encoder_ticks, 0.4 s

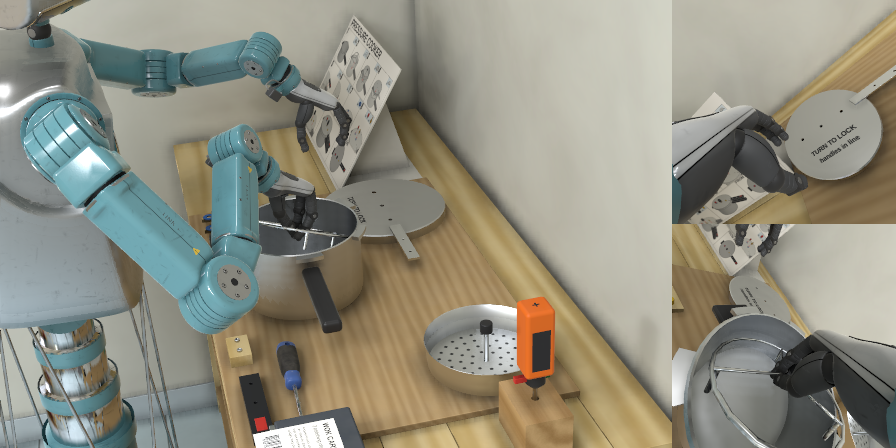R joints 39 29 -51 130 20 -96 47, 416 -95 130, -1 -1 -100, 96 26 -1, 0, tips 16 47 122, 25 51 126, 5 47 123. L joints 61 37 -55 103 36 -83 50, 562 181 165, 0 0 -100, -100 3 0, 59, tips 15 -10 125, 21 -84 126, 4 -85 125. Torso joints 328. Base. Camera 15 -1675 994, 26 85 -46, 94 -32 -7
2490,2382,1470,3525,2281,952,2587,0,16,47,122,25,51,126,5,47,123,2745,2467,1421,3219,2461,1105,2616,59,15,-10,125,21,-84,126,4,-85,125,328,0,0,2048

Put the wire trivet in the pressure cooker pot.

2450,2387,1448,3495,2230,1003,2598,0,17,55,119,22,44,123,6,44,121,2745,2467,1421,3219,2461,1105,2616,60,15,-9,125,21,-84,126,4,-84,125,328,0,0,2048
